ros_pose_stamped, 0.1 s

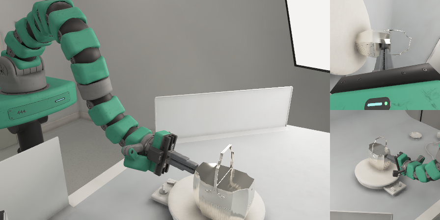R 794 -33 144, 99 -4 -14, 14 24 96, 3. Camera 1049 -564 520, -50 79 -35, 85 53 -1
pose: {position: {x: 0.7942, y: -0.0332, z: 0.1441}, orientation: {x: 0.474, y: 0.587, z: 0.392, w: 0.527}}
gripper: {position: 0.0027}

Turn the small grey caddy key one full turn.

pose: {position: {x: 0.7939, y: -0.0338, z: 0.1447}, orientation: {x: 0.591, y: 0.473, z: 0.493, w: 0.429}}
gripper: {position: 0.0037}
